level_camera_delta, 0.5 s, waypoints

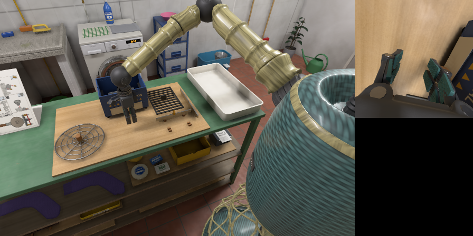R -237 679 720, 0 100 1, -38 -1 93, 59. Base. Camera 748, 0 69 72, 100 -1 0

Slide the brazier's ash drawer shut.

R508498500500500500501 B500500500
